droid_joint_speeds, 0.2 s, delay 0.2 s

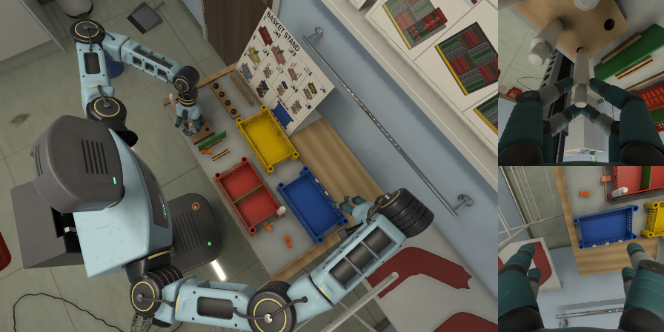R joints 114 33 -93 52 -80 110 110, 574 -286 369, 0 0 -100, 0 100 0, 112, tips 19 -66 131, 19 66 131, -19 66 131, -19 -66 131. L joints 64 92 -77 137 -77 77 7, 274 250 121, -21 -30 -93, 82 -57 0, 15, tips 18 16 130, 19 -15 131, -19 -5 127, -19 6 127. Torso joints 755. Base. Camera 271 -231 1066, 16 27 -95, 92 -39 4

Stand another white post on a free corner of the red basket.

[0.00, 0.00, 0.00, -0.01, 0.00, 0.00, -0.01, 0.00, 0.000, 0.000, 0.000, 0.000, 0.000, 0.000, 0.000, 0.000, 0.000, 0.000, 0.000, 0.000, 0.39, -0.80, 0.02, 0.00, 0.07, 0.17, 0.87, 1.00, 0.000, 0.005, 0.005, 0.000, -0.005, 0.005, 0.000, -0.006, 0.006, 0.000, 0.006, 0.006, 0.001, 0.000, 0.000, 0.00]
